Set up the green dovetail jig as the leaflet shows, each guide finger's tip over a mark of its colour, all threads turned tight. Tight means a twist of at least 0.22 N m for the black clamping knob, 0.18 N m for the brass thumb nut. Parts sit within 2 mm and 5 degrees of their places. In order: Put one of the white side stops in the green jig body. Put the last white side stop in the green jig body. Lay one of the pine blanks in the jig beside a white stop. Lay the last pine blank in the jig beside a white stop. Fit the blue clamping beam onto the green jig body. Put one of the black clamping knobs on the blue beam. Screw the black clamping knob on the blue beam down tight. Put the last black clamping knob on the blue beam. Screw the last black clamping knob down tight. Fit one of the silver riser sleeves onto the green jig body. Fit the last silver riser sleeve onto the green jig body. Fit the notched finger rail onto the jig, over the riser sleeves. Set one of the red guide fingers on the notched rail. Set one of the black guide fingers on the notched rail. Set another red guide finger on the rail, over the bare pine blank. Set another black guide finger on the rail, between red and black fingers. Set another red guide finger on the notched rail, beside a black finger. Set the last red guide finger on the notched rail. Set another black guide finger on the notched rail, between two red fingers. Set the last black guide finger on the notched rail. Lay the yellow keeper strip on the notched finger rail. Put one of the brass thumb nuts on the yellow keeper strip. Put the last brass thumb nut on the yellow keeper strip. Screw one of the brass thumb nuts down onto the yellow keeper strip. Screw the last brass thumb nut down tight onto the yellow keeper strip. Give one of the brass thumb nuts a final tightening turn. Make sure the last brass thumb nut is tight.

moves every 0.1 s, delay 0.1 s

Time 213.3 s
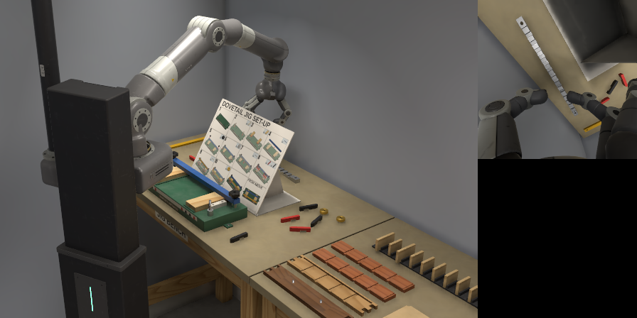C523 R530717835494600497400494497032t500471658i530624657m500526660r470625657e477615763

R500513507501482500500
R501513507501482500500
R501513506501483501500
R501515505501486501500
R500516505501487500500e511514497
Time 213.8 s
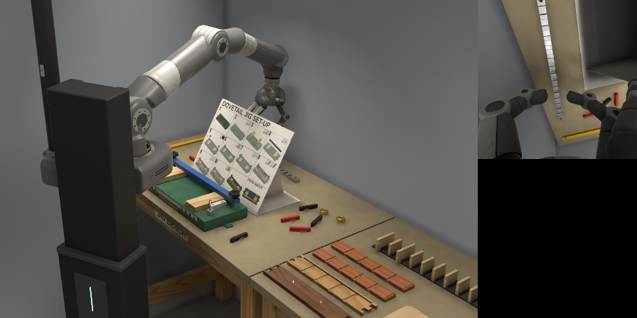C523 R530724839494600496407493464032t500471658i530624657m500526660r470625657e480623765

R500523504501489500500e518519493
R501535503501492500500e516525496
R501544502501495501500e510528499
R499541502e506526502
R500531501
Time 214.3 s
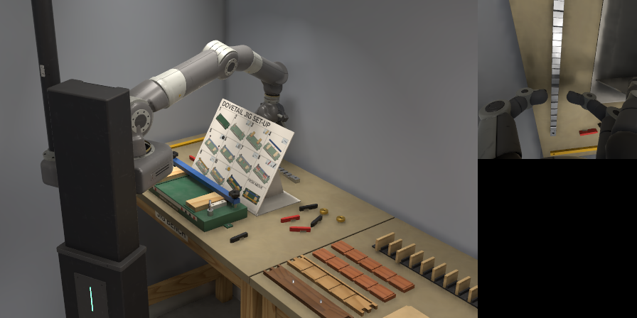C523 R530742841493600496414492449032t500471658i530624657m500526660r470625657e487636765

R500523499
R500515500
R500506500
hold
hold
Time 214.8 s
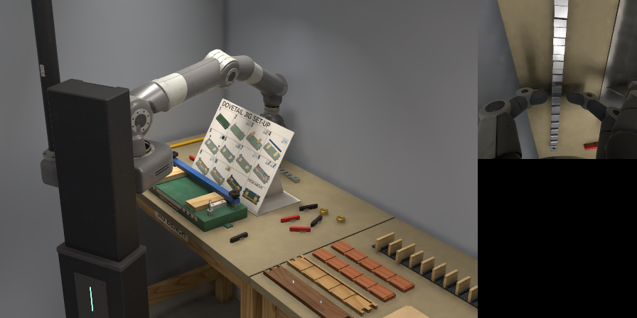C523 R530751841493600496414492449032t500471658i530624657m500526660r470625657e488643766

R500500500
R500501500
R500506500
R499511500500500499500
R499512500
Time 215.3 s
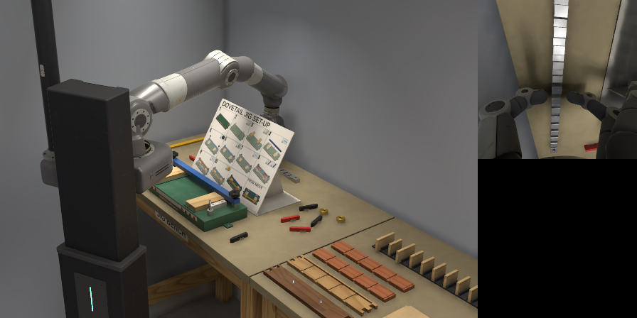C523 R530753841494600496414493449032t500471658i530624657m500526660r470625657e488644766

R500510500
R500507500
R500506500
hold
hold
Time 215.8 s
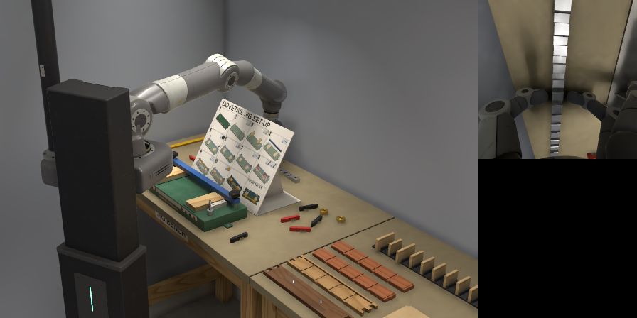C523 R530758841494600496414493449032t500472657i530624657m500526660r470625657e488647767

Rt500502501m500497500
Rt500504501m500495500
Rm500495500
Rt500504500m500495500
Rt500503500m500495500
Rt500503500m500495500
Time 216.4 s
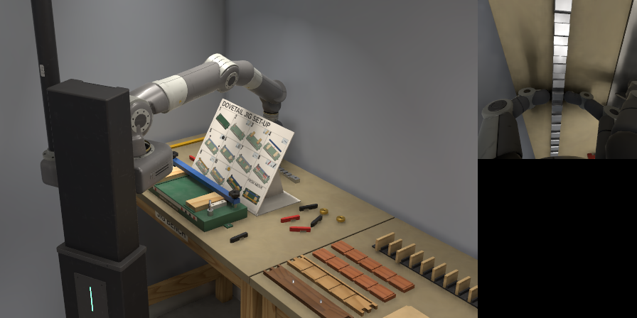C523 R530757841495600497414494449023t500475658i530624657m500521660r470625657e488647766

Rt500503500m500501500
Rt500503500m500502500
Rt500503498i500498502m500492496r500497502
Rt500508495i500493506m500481490r500493506
Rt500513492i500493506m500475485r500493506
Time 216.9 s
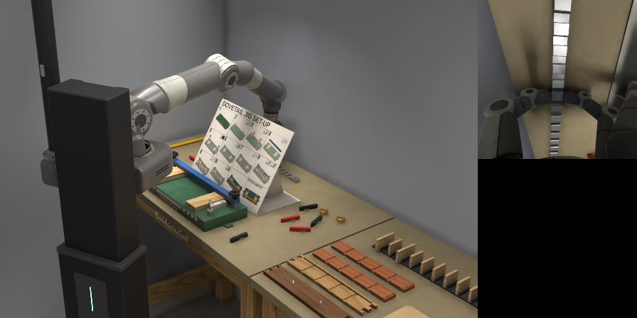C523 R530758841494600496414493449016t500479657i530624658m500518659r470623658e488647767

R500498500t500513493i500492506m500477487r500492506
R500494500t500514493i500492506m500477487r500492506
R500491500i500492506r500492506
R500489500i500492505r500492505
R500488500i500492505r500492505
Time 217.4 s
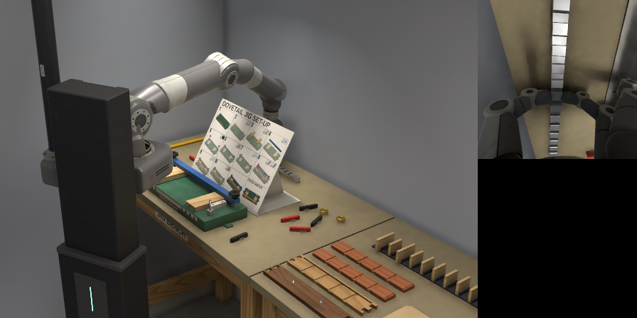C523 R530756841494600496414493449013t500479657i530611668m500516659r470611668e488646766

R500489500i500492505r500492505
R500492500i500492505r500492505
R500495500i500493504r500492504
hold
hold
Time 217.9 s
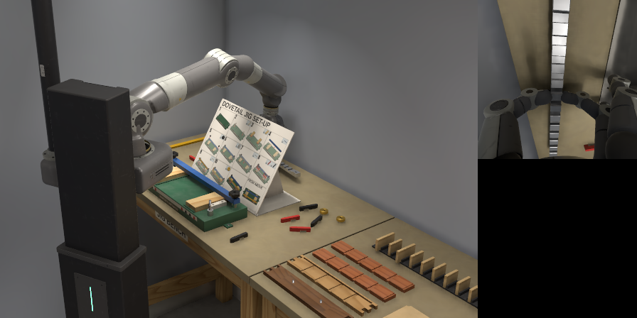C523 R530752841494600496414493449013t500479657i530599675m500516659r470598675e488643766

Rr500497501
hold
R501497499
R503488496
R506476492
R510464486500501500500
R512458481500502500500
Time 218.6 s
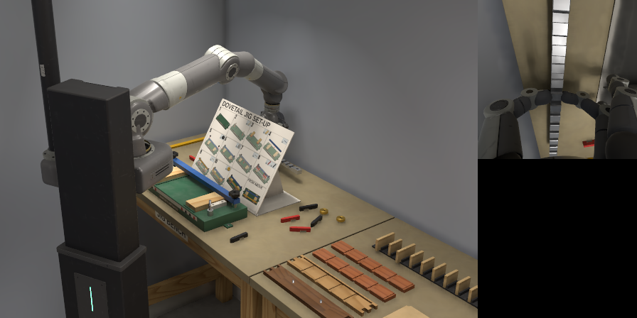C523 R531747839494600496414493449013t500479657i530598675m500516659r470595676e488638764

R514454480500502500500e508468480
R514453479499502500500e509472477
R515453479499502501500e509476475
R515453479499502501500e512481472
R514453479499502500500e514484470
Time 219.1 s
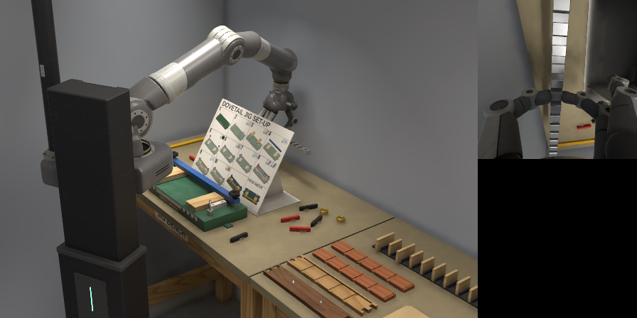C523 R539722829495600497412494453013t500479657i530598675m500516659r470595676e493620752

R514454479500502500500e515487470
R511463483e513494476
R508474488499501501500e511502483
R506480492e511507485
R506480492499501500500e514511484
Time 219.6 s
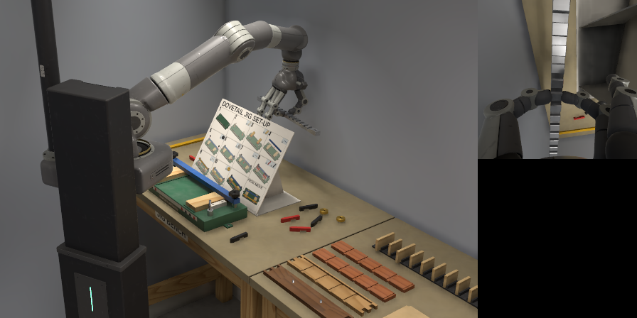C523 R546701819494600496411493455013t500479657i530598675m500516659r470595676e500615737

R506475488500504500500e514509481
R505465482500508500500e506493479
R498463478499512499500e498479479
R487471481498518499500
R479482484498522500500
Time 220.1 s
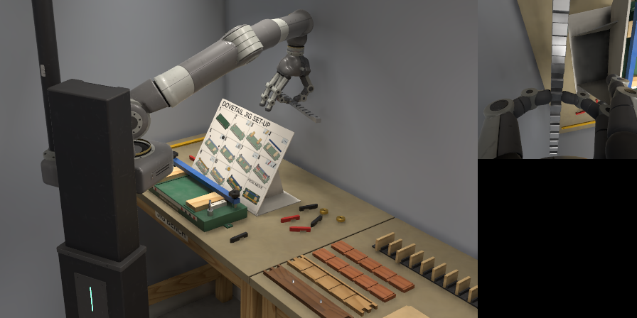C523 R548685811495600497406494466013t500479657i530598675m500516659r470595676e505613726

R477489486498523500500
R476491487499523500500
R475491487499522499500
R476490487498522499500e494484481
R476490487498523500500
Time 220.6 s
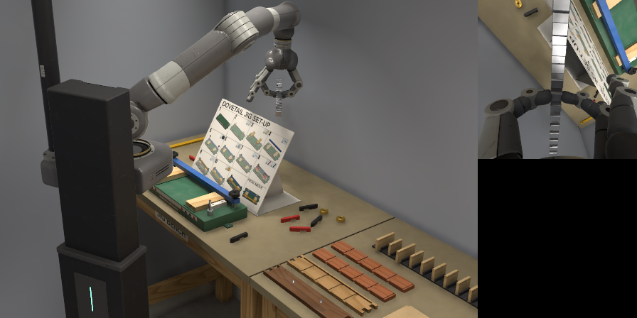C523 R535678802495600497401495509013t500479657i530598675m500516659r470595676e501601714

R476491487499523500500
R476491487499522500500
R476490487499522500500
R476490487498523500500
R476491486498523500500e487486486
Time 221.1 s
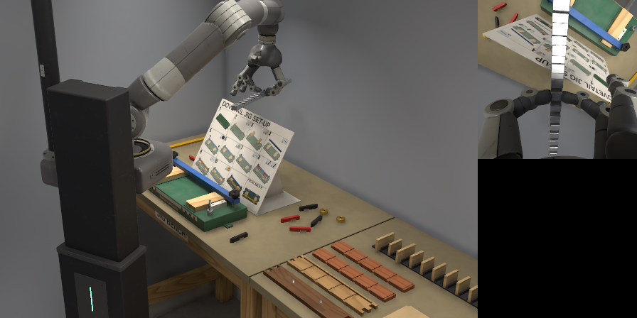C523 R522673795495600497414497551013t500479657i530598675m500516659r470595676e496592704

R476491487499522500500
R476490487499523500500
R476490487498523500500t500515492i500499500m500478488
R477491488498522500500
R479493489499522499500e483486489
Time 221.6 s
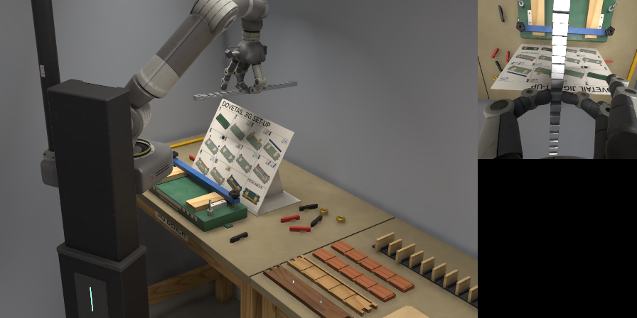C523 R509668788494600496445500583013t500479657i530598675m500516659r470595676e486583696

R482495489499523499500i500497501m500477486
R487497491499523500500
R490499493498522500500
R493501494498522500500
R494502495499522500500
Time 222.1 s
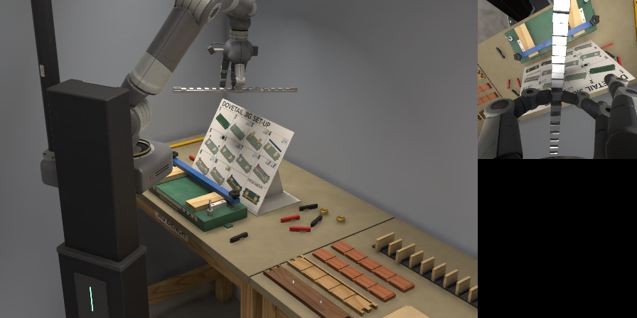C523 R500667782495600496486503599013t500479657i530595676m500516660r470595676e477575692

R495503495499522499500e491495499
R495503494498523499500
R495503495499523500500
R494502495499522500500
R494502495499522499500
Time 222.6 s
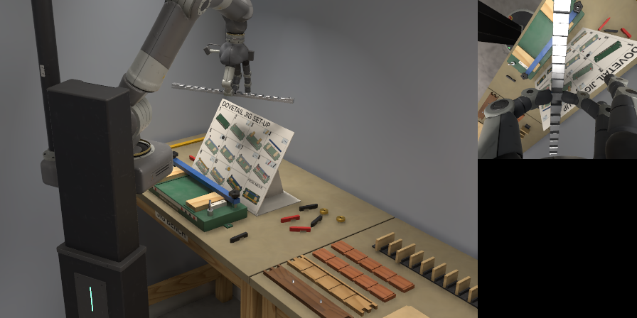C523 R497669779494600496530505595013t500479657i530595676m500516660r470595676e470572692

R494502495499522499500
R495503495498522499500e488494501
R495503494498523499500e488495502
R495502495499523499500e486494502
R494502495499522499500
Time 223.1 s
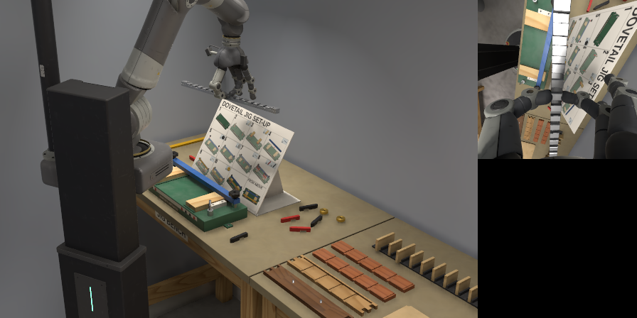C523 R494671776494600496568507573013t500479657i530595676m500516660r470595676e463568693

R494503495499522499500
R495503495499522500500
R495502495499522500500
R495502495499523499500
R494503495498523499500
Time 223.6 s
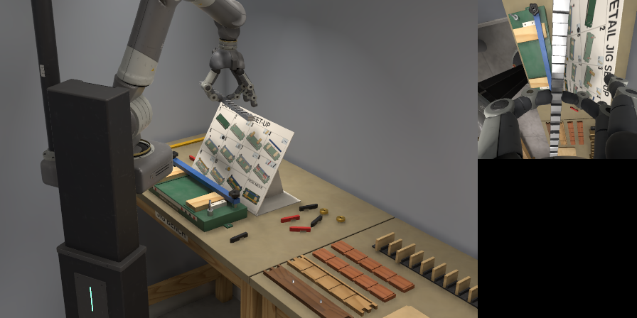C523 R491673774494600496593507537013t500479657i530595676m500516660r470595676e454565695

R494503495498522499500
R495502495499522499500
R495502494499522499500e487497502
R494502494499522499500
R495503495499522499500
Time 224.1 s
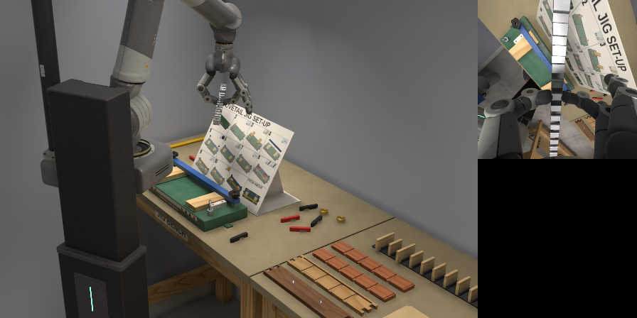C523 R488674771494600496600506493013t500479657i530595676m500516660r470595676e445562697

R495503495498523499500
R494502495498523500500
R494502495499522499500
R495503495499522499500
R495503495499522499500
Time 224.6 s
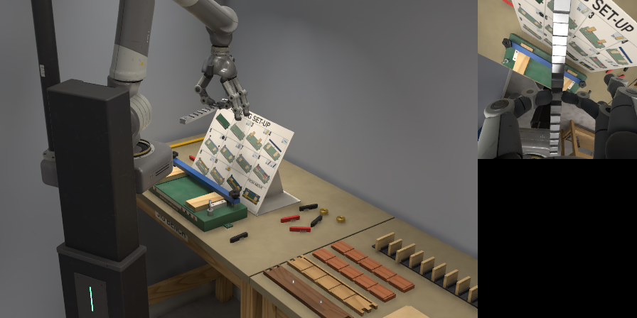C523 R485676768494600496587503451013t500479657i530595676m500516660r470595676e438561700

R495503495499522499500
R495502495498522499500
R494502495498522499500
R495503495499523499500
R495503495499523499500
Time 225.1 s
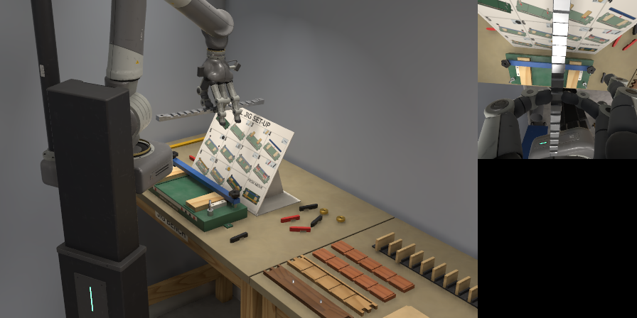C523 R482678765494600496558500418013t500479657i530595676m500516660r470595676e431561701

R494502494499522500500
R495504494499522500500
R496507494498522499500
R497511494498522499500
R499517492499523499500
